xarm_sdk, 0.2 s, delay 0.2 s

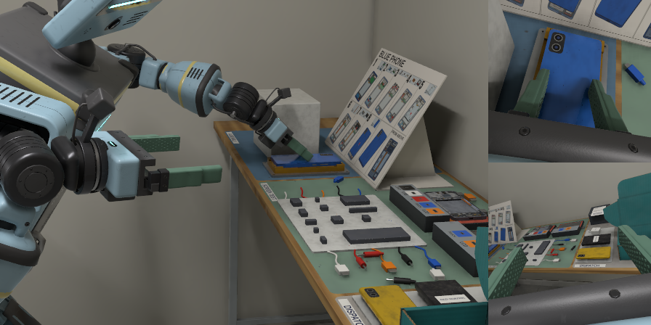R 372 -397 296, 85 53 -7, 52 -85 -8, 110. L 561 546 44, 75 17 -64, 22 -98 0, 48. Base. Camera 471 -1390 585, -3 96 -28, 100 3 1
right.set_servo_cartesian([372.2, -396.7, 296.4, -129.0, -83.7, -19.4])
right.set_gripper_position(850)
left.set_servo_cartesian([560.8, 546.1, 43.6, 180.0, -50.4, 12.6])
left.set_gripper_position(370)
base.move(0.0, 0.0, 0.0)

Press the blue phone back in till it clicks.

right.set_servo_cartesian([373.3, -395.6, 297.1, -129.6, -83.7, -18.8])
left.set_servo_cartesian([560.5, 544.1, 75.1, 179.8, -48.8, 12.8])
base.move(0.1, -0.1, 0.0)
